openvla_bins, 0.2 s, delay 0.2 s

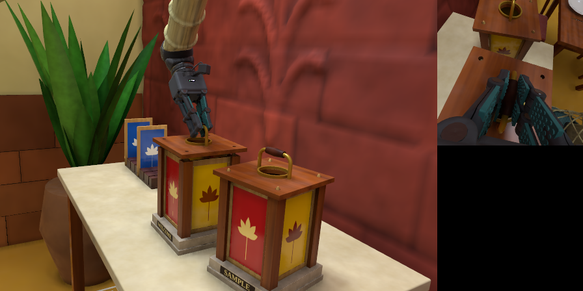R -45 -47 943, 29 89 -35, -86 8 -51, 15. Base. Camera 1233, 5 -97 -24

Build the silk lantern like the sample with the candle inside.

127 132 128 128 128 128 0 128 128 128
